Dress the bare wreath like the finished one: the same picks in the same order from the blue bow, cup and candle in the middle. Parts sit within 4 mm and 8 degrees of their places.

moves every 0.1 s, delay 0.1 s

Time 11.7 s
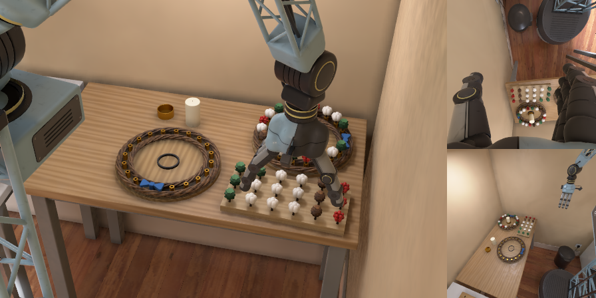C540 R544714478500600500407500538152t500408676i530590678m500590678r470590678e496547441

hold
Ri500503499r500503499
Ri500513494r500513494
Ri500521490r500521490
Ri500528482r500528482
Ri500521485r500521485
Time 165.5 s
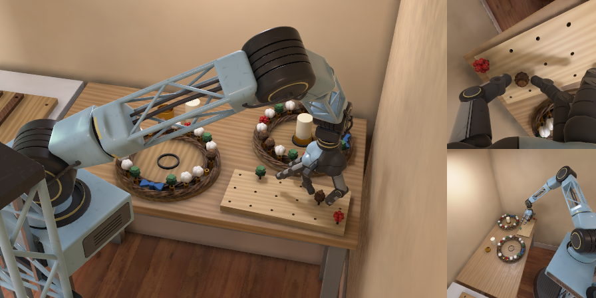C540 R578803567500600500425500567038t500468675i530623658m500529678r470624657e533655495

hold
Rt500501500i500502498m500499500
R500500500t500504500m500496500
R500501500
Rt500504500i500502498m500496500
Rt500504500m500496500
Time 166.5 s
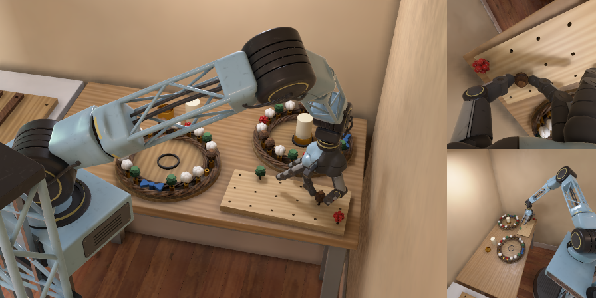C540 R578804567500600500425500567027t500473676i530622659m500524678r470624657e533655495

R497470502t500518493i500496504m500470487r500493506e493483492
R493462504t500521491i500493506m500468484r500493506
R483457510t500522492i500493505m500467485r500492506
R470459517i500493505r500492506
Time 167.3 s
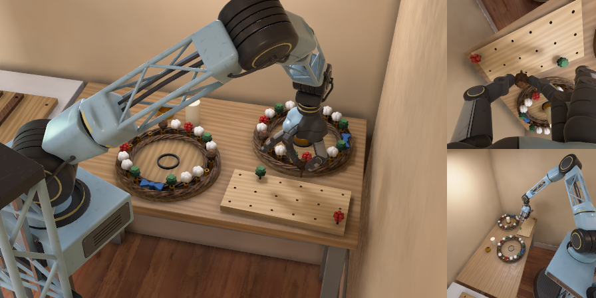C540 R562781577501600500425500567023t500475675i530609669m500521677r470610669e523636498

R449499531i500496502r500492504e487489528
R448500531i500496502e487491529
R448501531i500496502r500494503e486492529
R448500531i500496502r500494503e485493530
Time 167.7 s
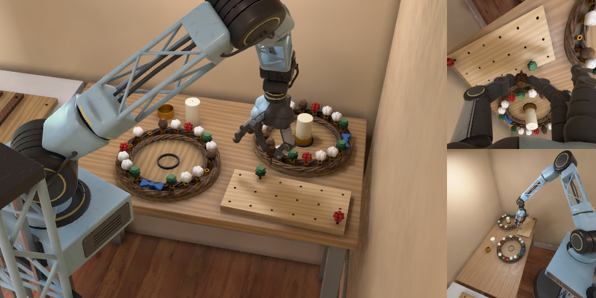C540 R541780589501600500426500567023t500475675i530603673m500521677r470601674e517631509

R449500531i500496502e484494531
R449500531e484495531
R449499531i500497501e484496531
R448500531e483497532
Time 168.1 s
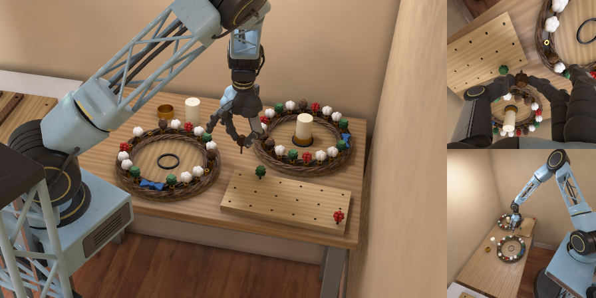C540 R520781602500600500425500567023t500475675i530599675m500521677r470595676e510628522

R448500531i500497501e482498532
R449500531e481500532
R449499531e480501532
R448500531e479502532
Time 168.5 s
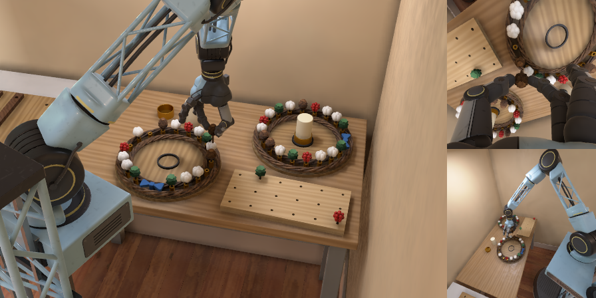C540 R499781614500600500426500567023t500475675i530596676m500521677r470595676e502627535

R448500532e479503532
R448500532e478504532
R449499531e478505532
R449501530e477507532
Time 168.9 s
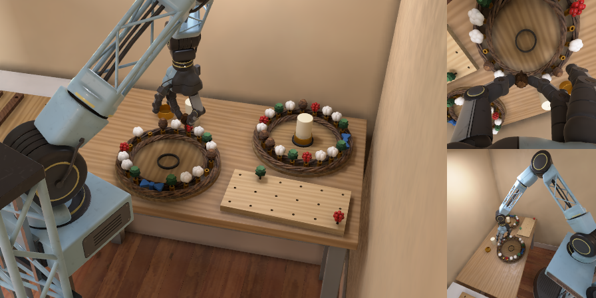C540 R477781627500600500425500567023t500475675i530595676m500521677r470595676e493628548

R450506530e477511533
R452513529e477515534
R463520523e482518531
R475523515e488518525
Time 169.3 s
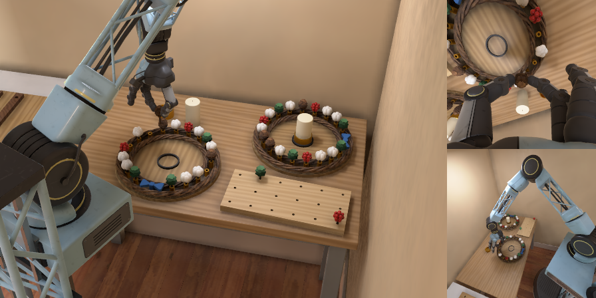C540 R457783640500600500426500567023t500475675i530595676m500521677r470595676e484633562

R488522507e494516517
R495518503e498512511
R499512500
R500506500
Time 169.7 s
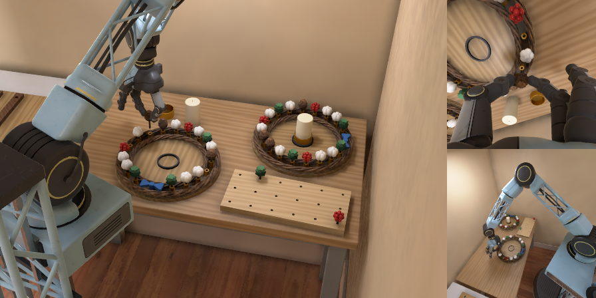C540 R450792644500600500425500567023t500475675i530595676m500521677r470595676e480639570

hold
hold
hold
R500503500
R500507500
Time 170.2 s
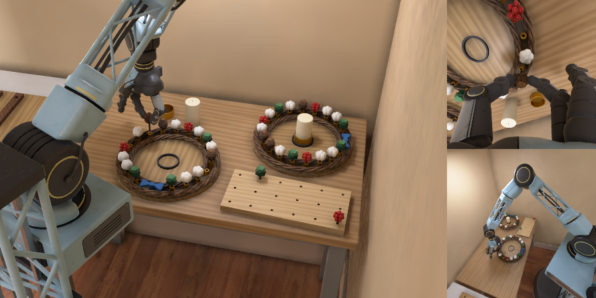C540 R450793644500600500425500567023t500475675i530595676m500521677r470595676e480640571

R500510500
R501509500
R501506500
R500502500
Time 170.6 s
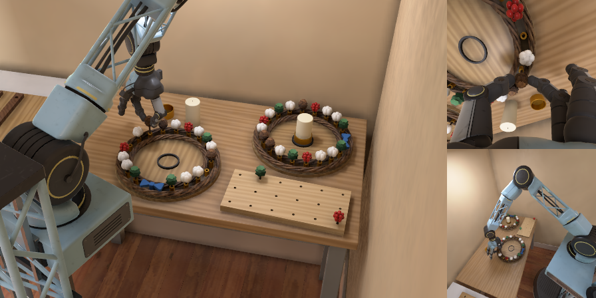C540 R450797644500600500425500567023t500475675i530595676m500521677r470595676e480642572

hold
hold
R500507500t500516494m500475490
R500513500t500506498m500491497
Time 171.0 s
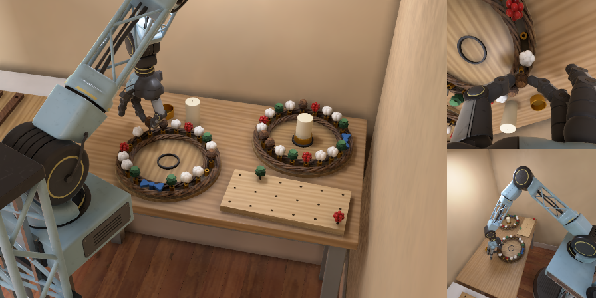C540 R450797644500600500425500567023t500475675i530595676m500521677r470595676e480642573

R500512500t500499500m500500501
R500506500m500501500
Rt500499500
Rt500499500m500500499
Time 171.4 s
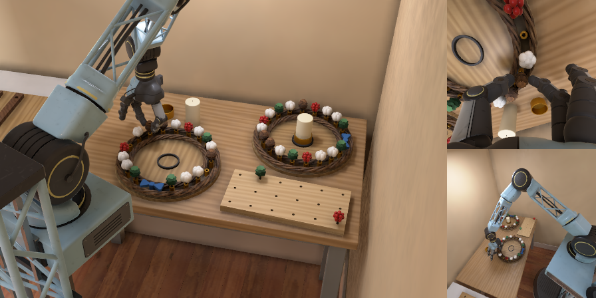C540 R450801644500600500425500567026t500474675i530595676m500524678r470595676e480645574

R500499500t500497500m500502499
R500497500t500494500i500510495m500505499r500510495
R501488499t500493500i500519489m500506500r500517491
R504480497t500496501i500520488m500504501r500517490
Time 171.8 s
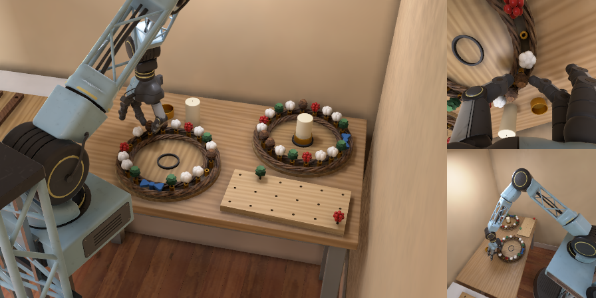C540 R450801644500600500425500567031t500471675i530596676m500526677r470596676e480645574

R513475490t500499501i500518488r500516489
R525476483i500512491r500512491e515482475
R536483475i500509493r500512491e522485470
R543491471e524488469
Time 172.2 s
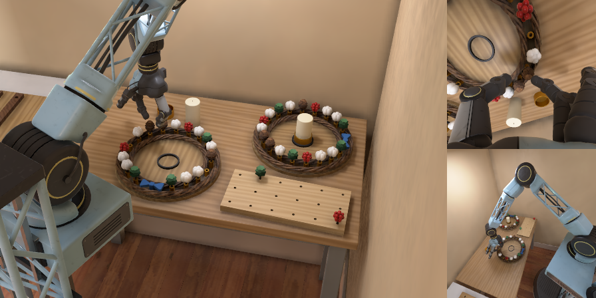C540 R455792641500600500425500567039t500468676i530619662m500530678r470617664e482638567

R546498467e525492470
R547499468i500501499r500501499e524493470
R547500467r500502498e523494470
R547501467e522495470
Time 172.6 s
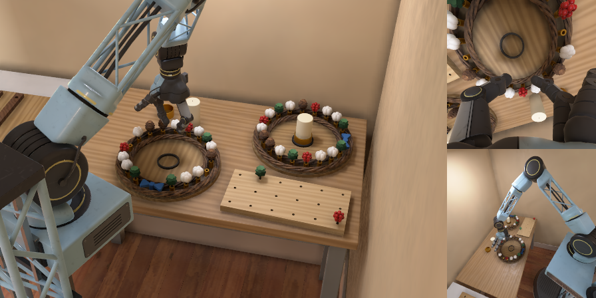C540 R473790628500600501425499567038t500468676i530624657m500530678r470623659e492633555

R546500468e521496470
R546500468r500503497e521497469
R546500467e521498468
R547500467e520499467
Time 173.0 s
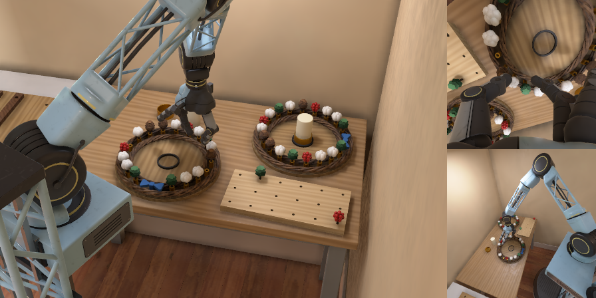C540 R492790615500600500425499566038t500468676i530625657m500530678r470622659e501632542

R547500468e519500467
R547500468e518501468
R546500468e517502468
R546500468e516503467
